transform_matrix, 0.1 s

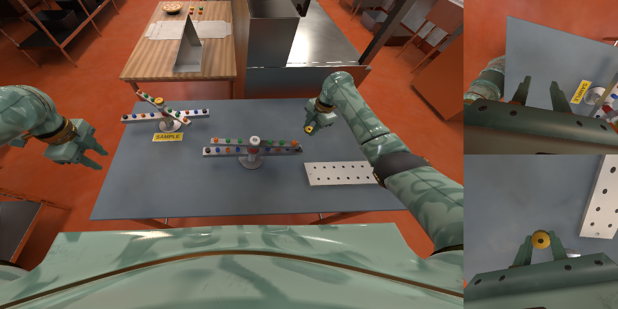R 527 -338 93, 0 -1 -100, -95 -32 0, 33. L 351 396 187, 0 -2 -100, 100 1 0, 39. Base. Camera 102 -2 616, 51 -1 -86, -3 -100 0
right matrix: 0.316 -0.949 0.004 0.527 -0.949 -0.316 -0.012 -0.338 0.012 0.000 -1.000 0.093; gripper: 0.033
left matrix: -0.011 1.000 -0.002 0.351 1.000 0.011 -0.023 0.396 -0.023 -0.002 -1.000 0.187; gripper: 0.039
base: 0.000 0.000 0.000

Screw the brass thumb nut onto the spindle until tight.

right matrix: 0.397 -0.918 0.001 0.523 -0.918 -0.397 -0.006 -0.288 0.006 0.001 -1.000 0.118; gripper: 0.023
left matrix: -0.011 1.000 -0.001 0.350 1.000 0.011 -0.023 0.396 -0.023 -0.001 -1.000 0.187
